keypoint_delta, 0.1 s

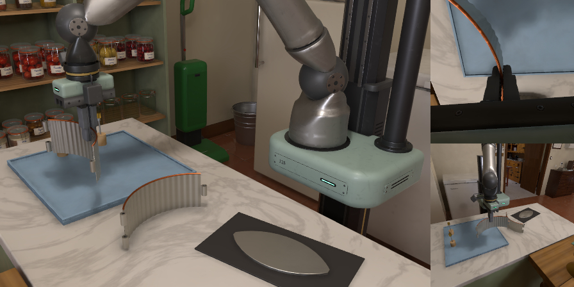R -261 342 847, 0 100 0, 73 0 68, 3. Camera 484, 0 39 92, 100 -1 0

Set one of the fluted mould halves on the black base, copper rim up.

R559482477503499503495499498
